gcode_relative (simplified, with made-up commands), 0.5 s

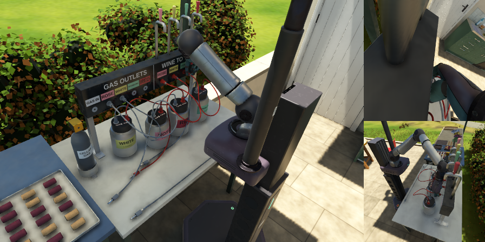R 605 -229 305, 12 15 -98, -22 -96 -17, 10, tips 13 34 124, 25 58 126, 7 59 125, -10 43 56, -22 42 51. Base. Camera -288 766 993, 53 -57 -62, -70 -71 5

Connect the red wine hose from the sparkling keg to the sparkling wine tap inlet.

G91 G1 X17.0 Y1.8 Z2.3 A0.2 B-5.3 C-0.2 S0.0
M100 (base) -0.4 0.0 -0.1
